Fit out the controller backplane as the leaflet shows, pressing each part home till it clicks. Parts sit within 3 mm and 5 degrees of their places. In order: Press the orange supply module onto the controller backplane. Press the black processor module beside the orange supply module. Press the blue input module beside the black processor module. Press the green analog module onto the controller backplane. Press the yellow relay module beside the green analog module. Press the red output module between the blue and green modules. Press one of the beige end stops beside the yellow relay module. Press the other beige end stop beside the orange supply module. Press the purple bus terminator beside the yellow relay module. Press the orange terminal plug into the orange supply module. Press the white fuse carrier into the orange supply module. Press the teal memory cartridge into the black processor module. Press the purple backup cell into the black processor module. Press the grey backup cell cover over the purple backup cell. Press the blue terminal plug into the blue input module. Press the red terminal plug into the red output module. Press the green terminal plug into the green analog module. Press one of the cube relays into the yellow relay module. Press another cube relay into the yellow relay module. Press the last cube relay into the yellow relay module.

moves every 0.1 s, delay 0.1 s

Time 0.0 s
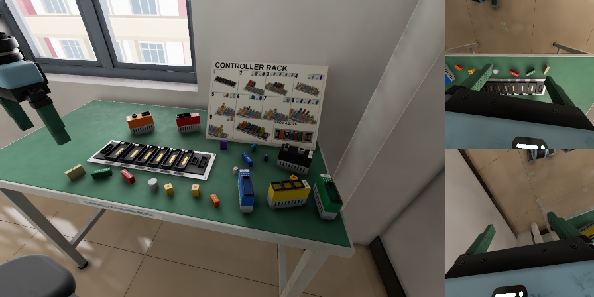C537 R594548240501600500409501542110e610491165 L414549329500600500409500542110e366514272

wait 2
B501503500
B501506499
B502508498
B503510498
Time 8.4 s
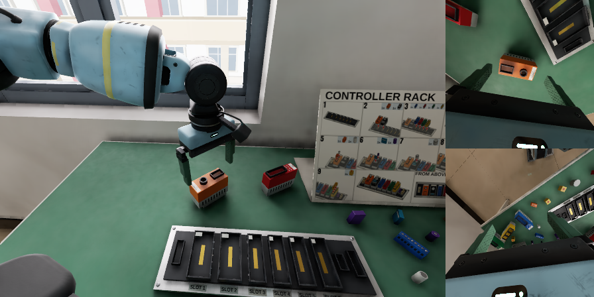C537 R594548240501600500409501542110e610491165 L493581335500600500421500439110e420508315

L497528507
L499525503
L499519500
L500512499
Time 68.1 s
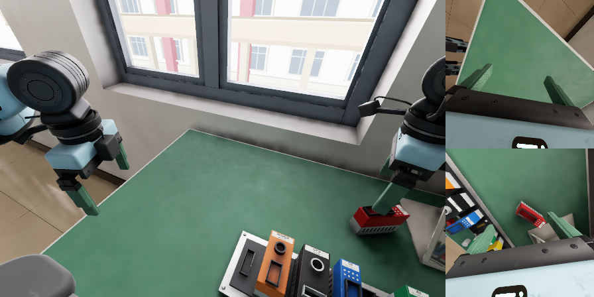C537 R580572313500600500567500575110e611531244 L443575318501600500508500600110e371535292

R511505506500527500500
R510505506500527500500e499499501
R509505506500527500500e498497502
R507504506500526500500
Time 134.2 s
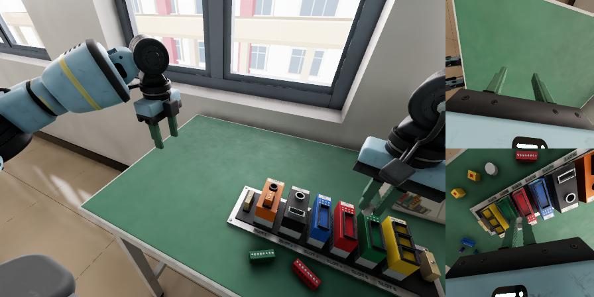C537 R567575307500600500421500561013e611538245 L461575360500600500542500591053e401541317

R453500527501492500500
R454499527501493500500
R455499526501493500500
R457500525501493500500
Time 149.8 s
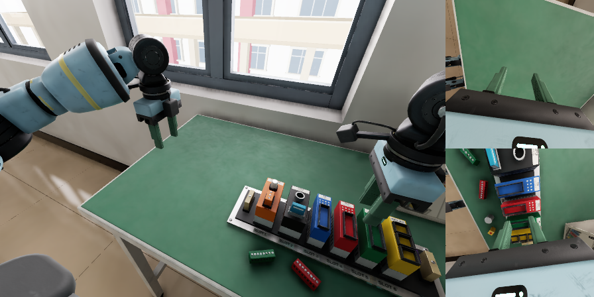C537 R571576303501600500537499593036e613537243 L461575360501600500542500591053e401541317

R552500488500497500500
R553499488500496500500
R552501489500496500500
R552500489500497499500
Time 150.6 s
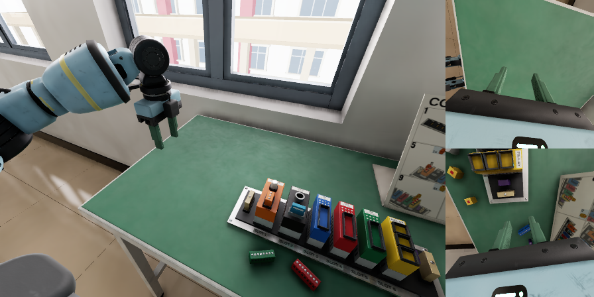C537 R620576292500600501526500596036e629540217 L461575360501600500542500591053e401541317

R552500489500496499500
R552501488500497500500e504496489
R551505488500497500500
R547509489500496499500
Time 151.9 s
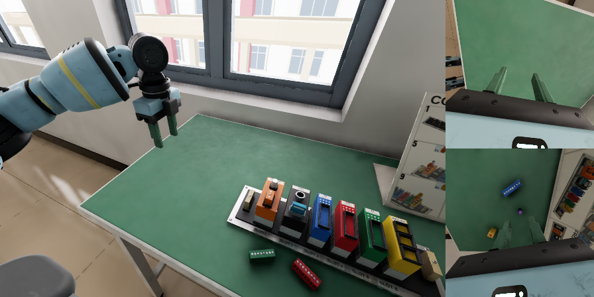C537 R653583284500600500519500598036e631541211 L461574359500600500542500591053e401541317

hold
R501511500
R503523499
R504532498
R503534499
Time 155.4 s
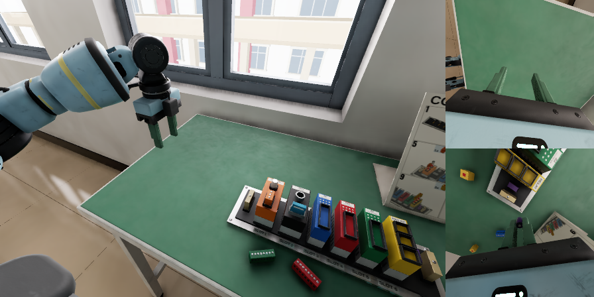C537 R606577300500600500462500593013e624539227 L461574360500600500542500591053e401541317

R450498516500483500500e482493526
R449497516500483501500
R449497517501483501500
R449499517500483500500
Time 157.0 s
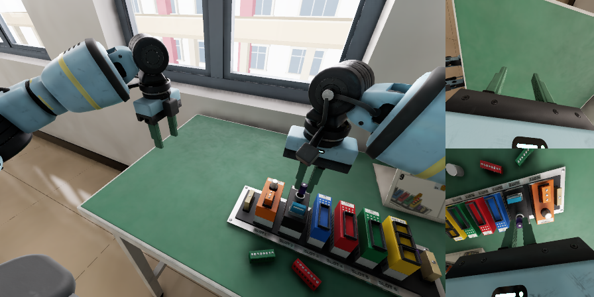C537 R544578320500600500410500544013e591537261 L461575360500600500542500591053e401541317

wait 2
R500501500501500500500
R500503500
R500505500501500500500
R500505500
R500505499
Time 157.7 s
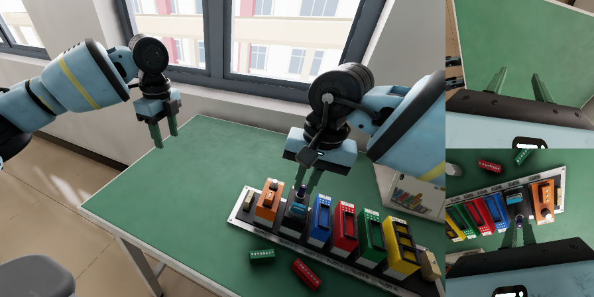C537 R544579320500600501410500544013e592538260 L461575360500600500542500591053e401541317

R500505499
R500506500
R500506500
R500506500
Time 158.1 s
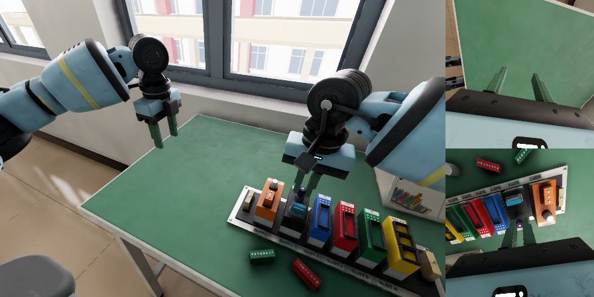C537 R544581320500600501410500544013e592539260 L461575360500600500542500591053e401541317

R500505500
R500505500
R500507500
R500510500
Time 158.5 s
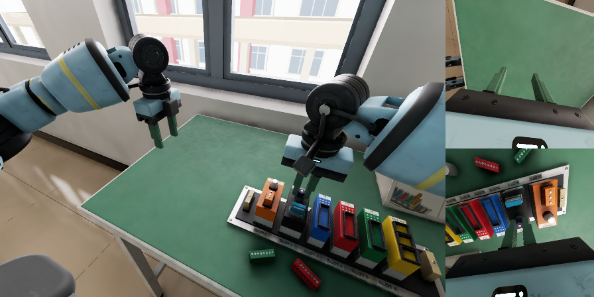C537 R544583320500600501410500544013e592540260 L461575360500600500542500591053e401541317

R500512500
R500512500
hold
hold
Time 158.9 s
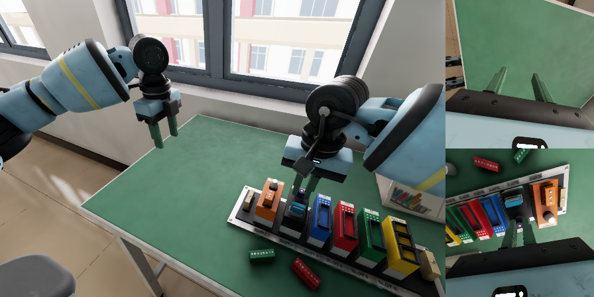C537 R544583321500600502410499544013e592540260 L461575360501600500542500591053e401541317

R500507500
R500503500499500500510
R500502500
hold
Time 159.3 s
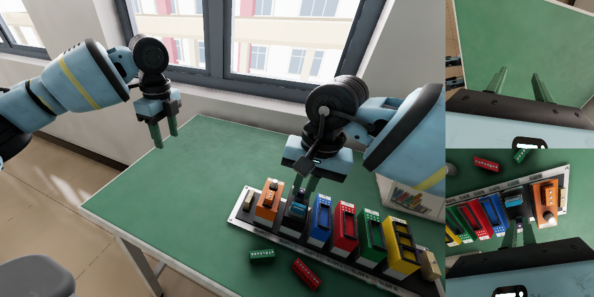C537 R544583320500600501410500544023e592541260 L461575360500600500542500591053e401541317

hold
R500497500
R500488500
R501478498500499500524
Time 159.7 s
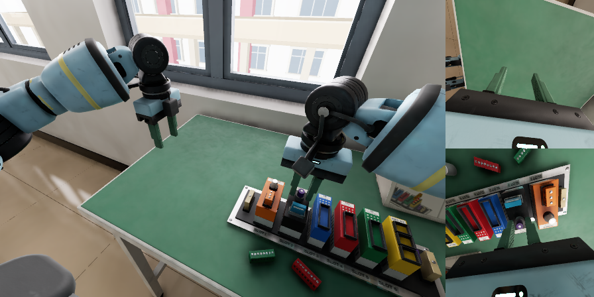C537 R544583320500600501410500544023e592539260 L461575360500600500542500591053e401541317

R505474488500496500500
R509477475500493500500
R514486463500489501500
R517495454500485501500e536498473
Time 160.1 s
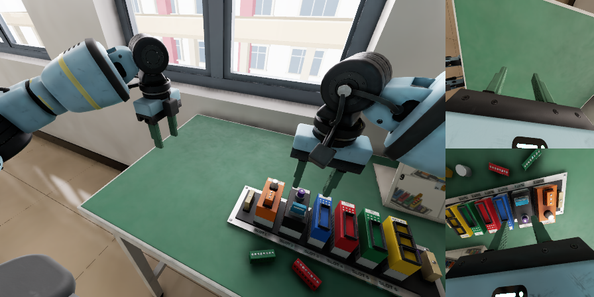C537 R547572313500600502407500536047e600536255 L461575360501600500542500591053e401541317

R518500450499484500500e537490468
R518501449499484500500e534491465
R518501449499484500500
R518505450499484500500
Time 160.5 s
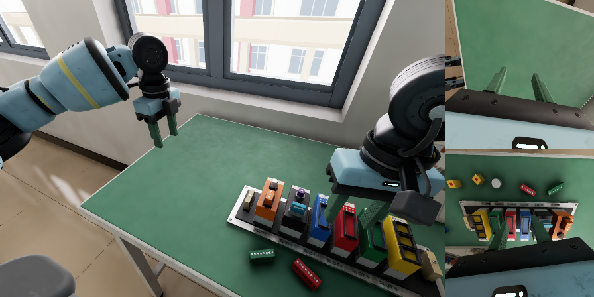C537 R554572294500600502401500516047e612533243 L461574359501600500542500591053e401541317

R516512456499485500500
R513518464499488500500
R508522477499493500500
R504522489499498500500
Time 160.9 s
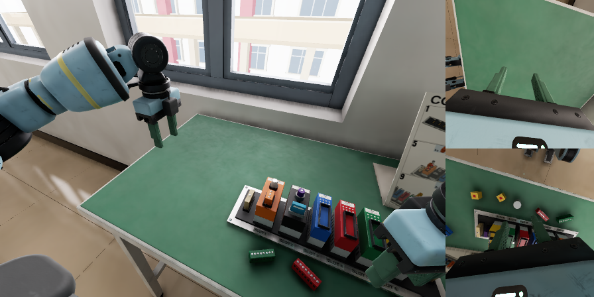C537 R561576275500600502400500495047e622537230 L461574359501600500542500591053e401541317

R501516496
R500509499
hold
R500501500
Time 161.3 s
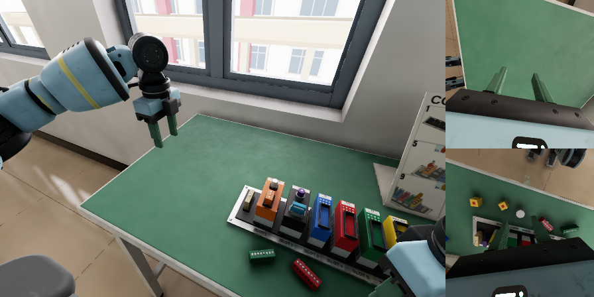C537 R562583272500600501400500493047e624541227 L461574359500600500542500591053e401541317

hold
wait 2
R500512503e499502501
R500524506499500500500
R500532506
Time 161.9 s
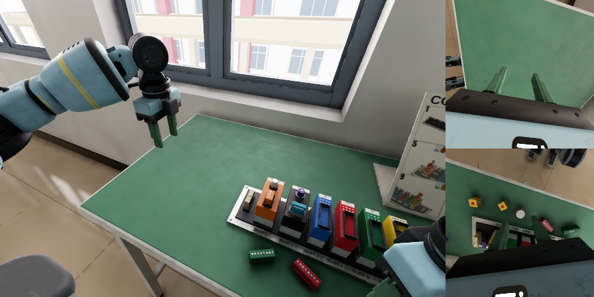C537 R562586273500600501400500493047e624542227 L461574360501600500542500591053e401541317

R500535504
R499532501
R499526499
R500516500
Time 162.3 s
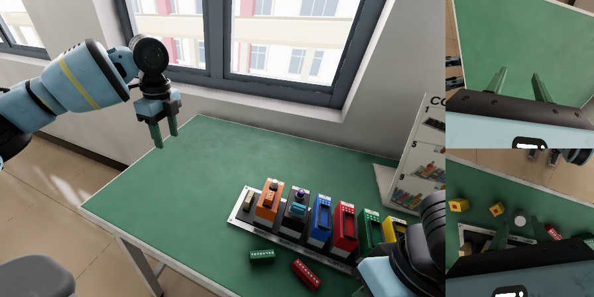C537 R562600274500600499400500493047e624549228 L461575360500600500542500591053e401541317

R500509500
R500504500
hold
hold
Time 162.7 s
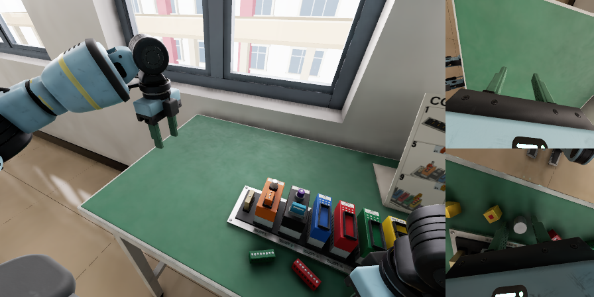C537 R562606274500600500400500493047e624552228 L461575360500600500542500591053e401541317

R500500500500500500460
R500500500500500500460
R500500500500500500460
hold
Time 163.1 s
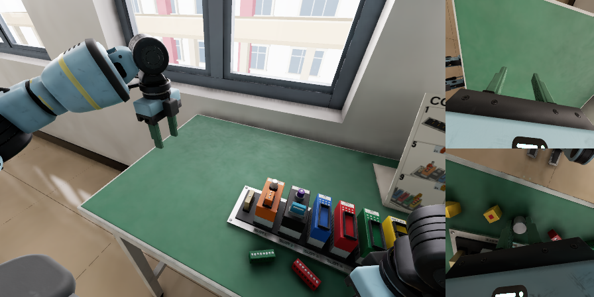C537 R562606274500600500400500493025e624552228 L461575360500600500542500591053e401541317

hold
hold
R500493500
R500482500
R500469500
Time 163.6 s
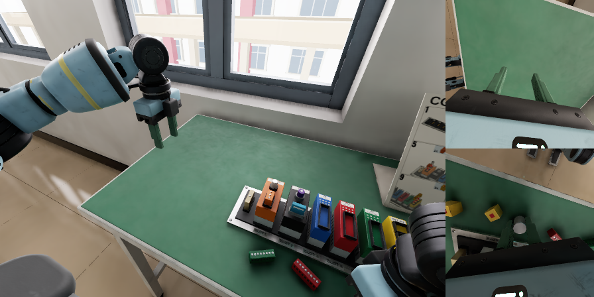C537 R562603274500600500400500493024e624552228 L461575360500600500542500591053e401541317

R500458501e500474502
R499451505
R496450511
R493458520500504500500
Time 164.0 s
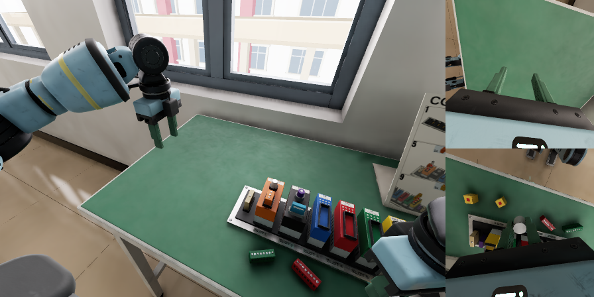C537 R562584276500600500400500493024e623542229 L461575360500600500542500591053e401541317

R489470530500510500500
R486482538499515500500
R483492545500517500500
R481499549501517499500
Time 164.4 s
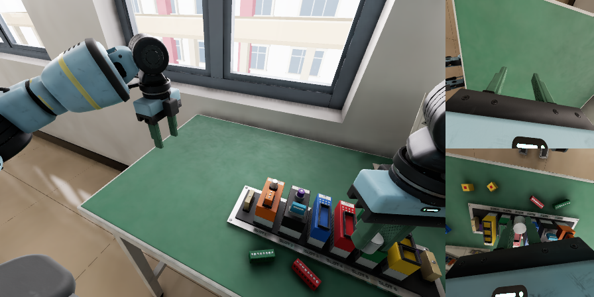C537 R556572290499600499400500510024e615534239 L461575360500600500542500591053e401541317

R481501550501516499500e466493531 Le500501500
R483502547501517500500
R485503542501517500500
R488506534501513499500
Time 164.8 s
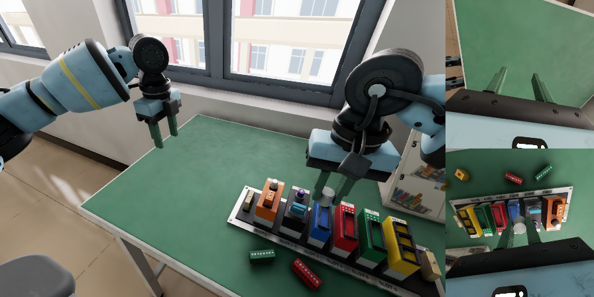C537 R548572310500600499406500535024e601532253 L461575360500600500542500591053e401541317

R490507525501507499500
R494508516501503500500
R498507508
R500505503
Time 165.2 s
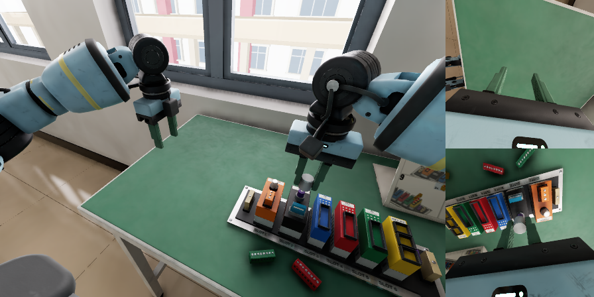C537 R545575320500600499410500544024e591533260 L461575360500600500542500591053e401541317

hold
hold
hold
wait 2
R500505499
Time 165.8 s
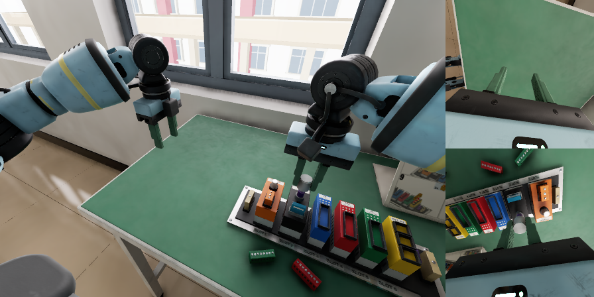C537 R544576320500600500410500544024e591533260 L461575360500600500542500591053e401541317

R500510499500500499500
R500512499
R500511500
R500509500
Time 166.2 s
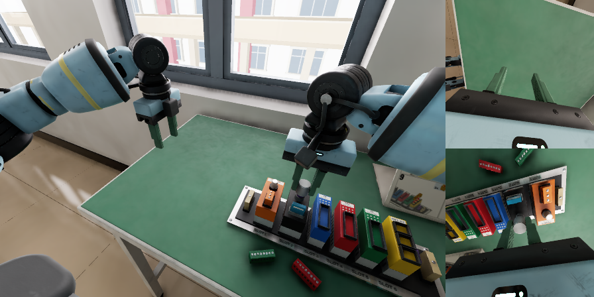C537 R544580320501600500410501544024e591535260 L461575360500600500542500591053e401541317

R500506500
R500505500
R500506500
hold
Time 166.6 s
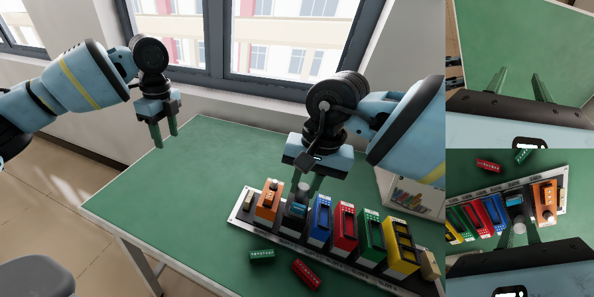C537 R544582320501600500410500544024e592536260 L461575360500600500542500591053e401541317

hold
R500503500
R500499500
hold
R500499499
R500500499
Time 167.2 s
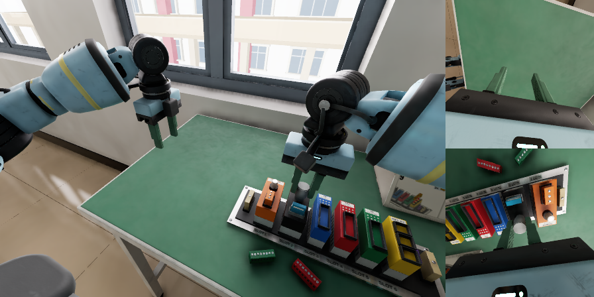C537 R544581320501600500410501544024e592536260 L461575360500600500542500591053e401541317

R500502500
R500504500
R500505500
hold
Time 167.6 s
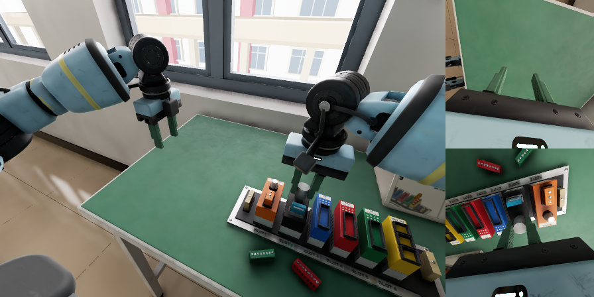C537 R544582320501600500410500544024e592536260 L461575360500600500542500591053e401541317

hold
R500502500
R500499500
hold
hold
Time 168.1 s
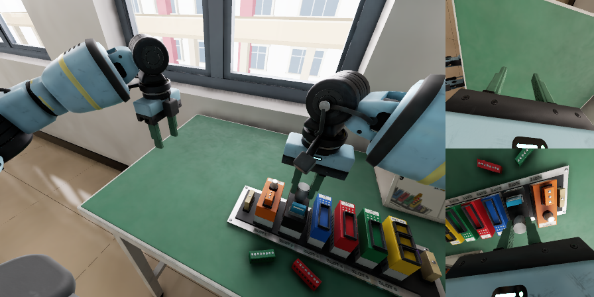C537 R544581320501600500410501544024e592536260 L461575360500600500542500591053e401541317

R500501500
R500503501
R500504501
R500505500
hold
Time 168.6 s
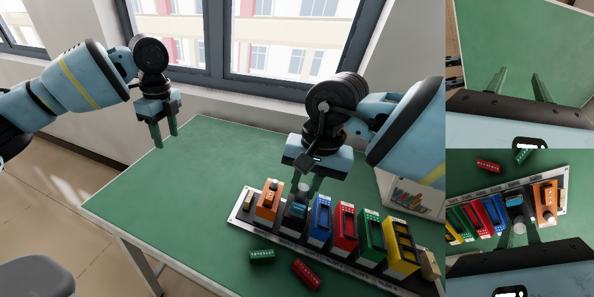C537 R544582320501600500410501544024e592537260 L461575360500600500542500591053e401541317

hold
hold
R500501500
R500503500501500500500
R500505500
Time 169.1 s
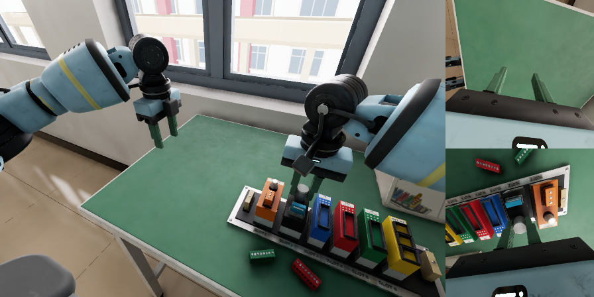C537 R544583320501600500410501544024e592537260 L461575360500600500542500591053e401541317

R500506500
R500506500501500500500
R500508500
R500510500
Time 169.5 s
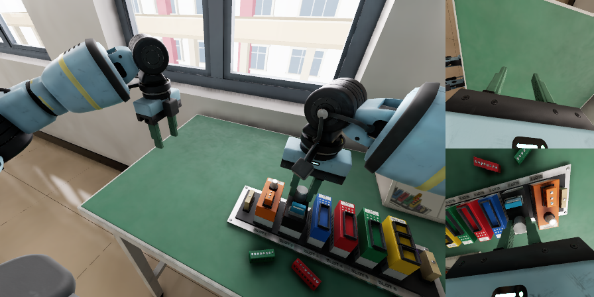C537 R544584320501600502410500544024e593538260 L461575360501600500542500591053e401541317

R500512500500500499500
R500513500
hold
hold
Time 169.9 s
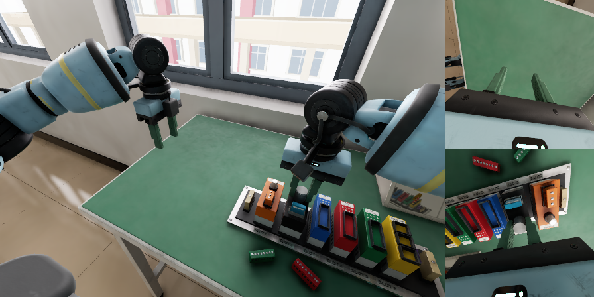C537 R544584321501600503410500544024e593538260 L461575360501600500542500591053e402541317

R500507500
R500503500500500500510
R500502500
hold
hold
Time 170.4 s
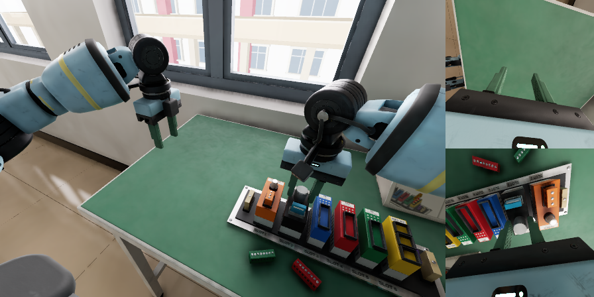C537 R544585320501600502410500544034e593538260 L461575360500600500542500591053e401541317

R500497500
R500488500
R501477500
R501467500
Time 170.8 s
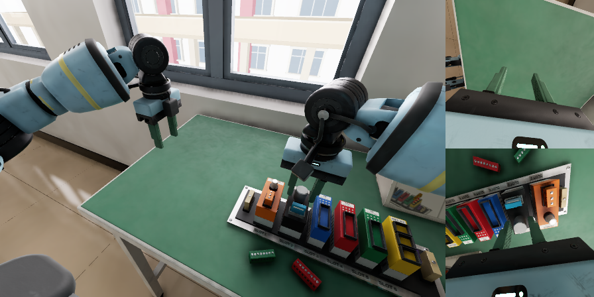C537 R544583320501600503410500544034e593537259 L461575360500600500542500591053e401541317

R504464499500500500540
R516476495499504500500
R530489490499509500500
R541498485499513500500
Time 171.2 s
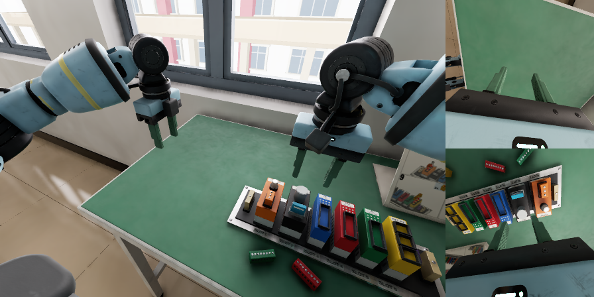C537 R548569319501600502411500546055e594530258 L461575360501600500542500591053e402541317

R547500482500515500500e534499474
R550500481500515500500e533498472
R550499482499515500500
R550500482499515500500
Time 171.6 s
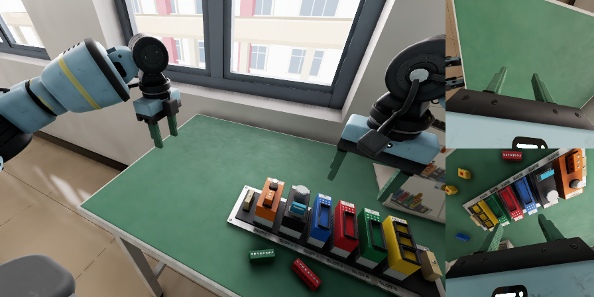C537 R567568312502600502423500564074e607530247 L461574359500600500542500591053e401541317

R550501482499515500500
R550501481499515500500
R550500482500514500500
R550500482500515500500
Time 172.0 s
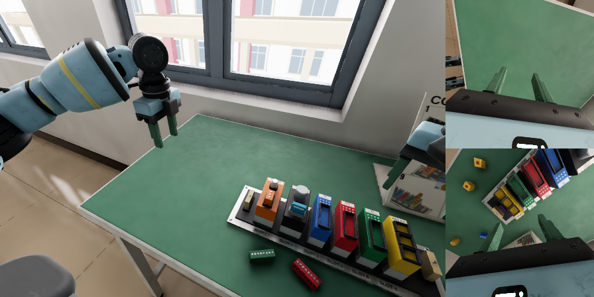C537 R589568303501600501440500580074e619531234 L461574359501600500542500591053e401541317

R550500482499515501500
R550500482499515500500e513500473
R550500482500515500500e512499473
R549503482500516500500
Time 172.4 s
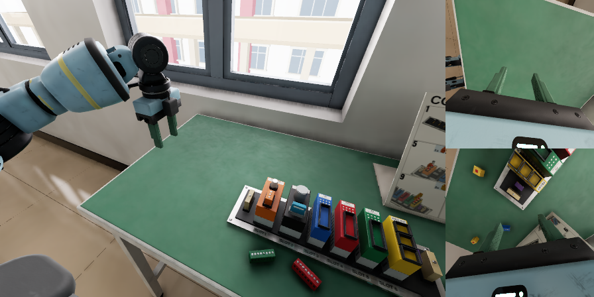C537 R611568295501600500460500591074e626533222 L461574359500600500542500591053e401541317

R547508483500516500500
R540519485500513500500
R531526489500508500500
R518528493499504499500
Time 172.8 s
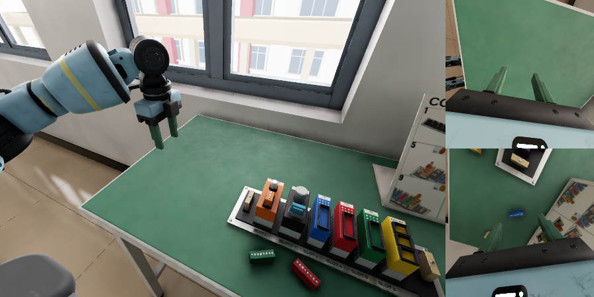C537 R632573288500600501481499598074e630536213 L461575360500600500542500591053e401542317

R508524497
R502516500
R500509500
hold
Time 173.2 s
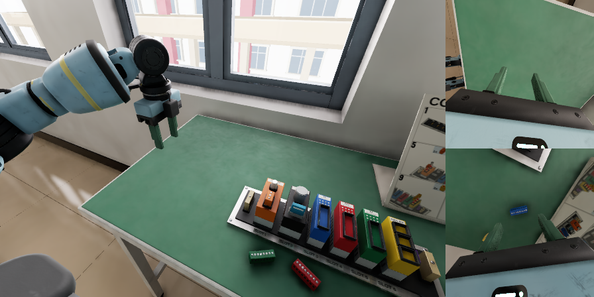C537 R637584286500600499485501599074e631540210 L461575360500600500542500591053e401542317

hold
hold
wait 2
R501511499501500501500
R503523497501501501500
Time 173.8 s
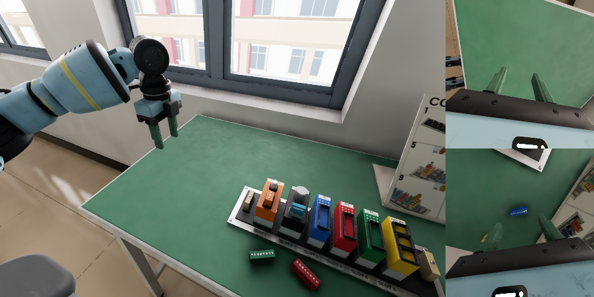C537 R637585286500600500485500599074e631541210 L461575360500600500542500591053e401542317

R503533497
R502535498
R501531499
R500523500
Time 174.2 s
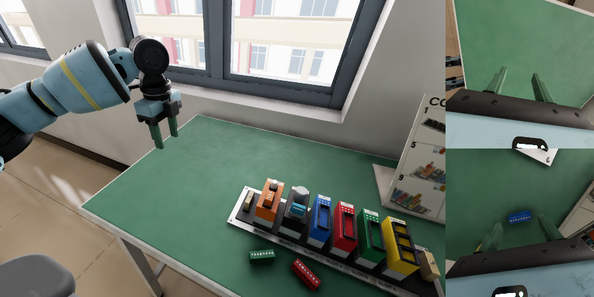C537 R638599285500600500486500599074e632546208 L461575360500600500542500591053e401542317

R500515500
R500509500
hold
hold
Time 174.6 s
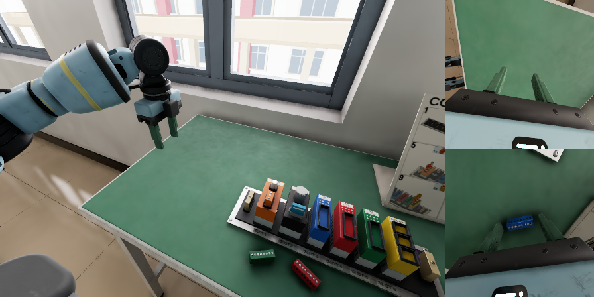C537 R638605285500600500486500599074e632549208 L461575360500600500542500591053e401542317

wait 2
R500500500500500500460
R500500500500500500460
R500500500500500500460
R500500500500500500460
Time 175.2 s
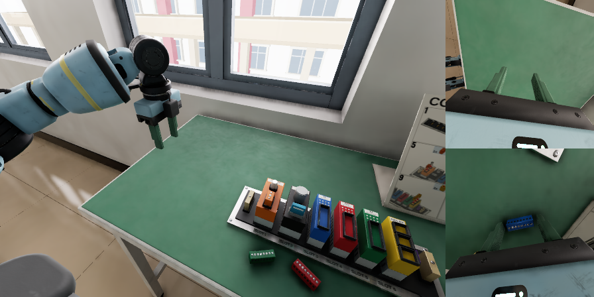C537 R638605286500600501486499599060e632549208 L461575360500600500542500591053e401542317

R500500500500500500490
R500500500500500500490
R500498500500500500490
R500488500
R499476500
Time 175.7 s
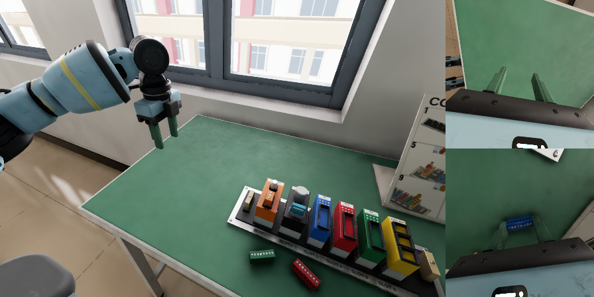C537 R638605285500600501486499599051e632549208 L461575360500600500542500591053e401542317

R496462501
R491454503500501500500
R478457507500504500500e497481510
R465466510499507500500e496483513
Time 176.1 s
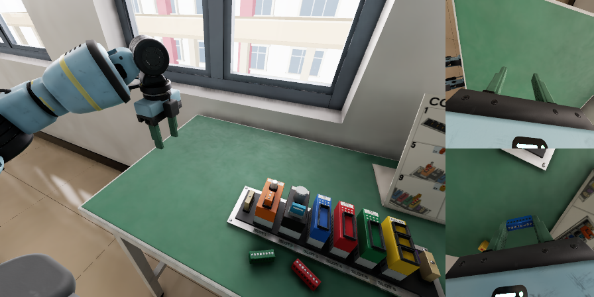C537 R636589286500600501486499599051e631544209 L461575360500600500542500591053e401542317

R456479512499510500500 Le500501500
R450490513499511501500e493497520
R448493514500510501500e492497521
R448500513500510500500
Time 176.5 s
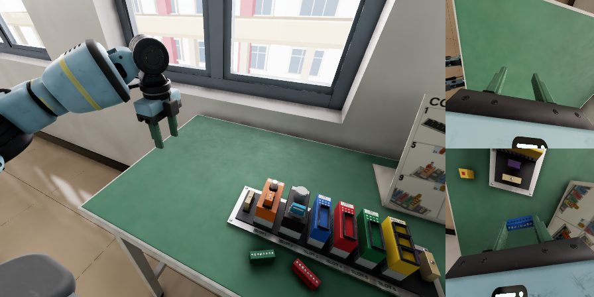C537 R618579291500600501500499600051e629538216 L461575360501600500542500591053e401542317

R448497514500510500500
R448498514500510501500
R448498514500511501500
R449498514500511500500
